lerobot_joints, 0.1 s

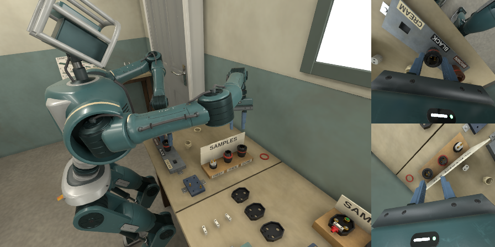R joints 100 23 -100 68 -84 102 -18, 545 -187 172, -12 -23 -97, -88 48 -1, 38. L joints 103 10 -111 123 -89 68 138, 277 -2 73, 0 0 -100, -47 88 0, 43. Torso joints 339. Base. Camera 103 -684 598, 33 79 -53, 90 -43 -8
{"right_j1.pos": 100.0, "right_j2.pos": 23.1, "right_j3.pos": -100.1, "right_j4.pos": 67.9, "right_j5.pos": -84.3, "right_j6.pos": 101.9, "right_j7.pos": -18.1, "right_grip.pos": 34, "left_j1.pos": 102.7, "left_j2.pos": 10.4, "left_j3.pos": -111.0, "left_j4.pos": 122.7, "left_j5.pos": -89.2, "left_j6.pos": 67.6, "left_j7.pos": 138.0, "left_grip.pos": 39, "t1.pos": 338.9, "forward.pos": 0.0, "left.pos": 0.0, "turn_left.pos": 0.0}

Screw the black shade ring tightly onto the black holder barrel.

{"right_j1.pos": 99.9, "right_j2.pos": 23.1, "right_j3.pos": -100.1, "right_j4.pos": 67.9, "right_j5.pos": -84.3, "right_j6.pos": 101.9, "right_j7.pos": -18.1, "right_grip.pos": 34, "left_j1.pos": 102.6, "left_j2.pos": 10.4, "left_j3.pos": -110.9, "left_j4.pos": 123.0, "left_j5.pos": -89.8, "left_j6.pos": 67.8, "left_j7.pos": 112.0, "left_grip.pos": 34, "t1.pos": 339.0, "forward.pos": -0.2, "left.pos": 0.0, "turn_left.pos": 0.0}
